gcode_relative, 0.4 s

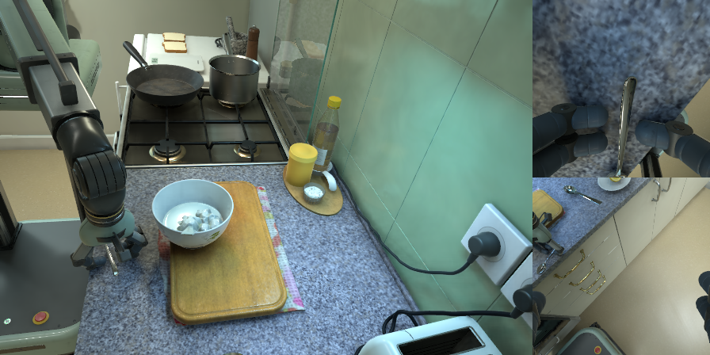R 544 -12 350, 37 50 -78, 73 -68 -10, 126, tips 0 -75 146, 12 74 147, -12 74 147. L 490 373 2, -16 -7 -98, 40 -92 0, 20, tips 0 19 129, 12 -18 130, -12 -18 130. Camera 999 500 600, -76 24 -61, 20 97 12

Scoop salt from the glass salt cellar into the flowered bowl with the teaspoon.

T2 G91 G1 X-1.4 Y1.7 Z0.3 A4.4 B1.4 C0.0 S19.9
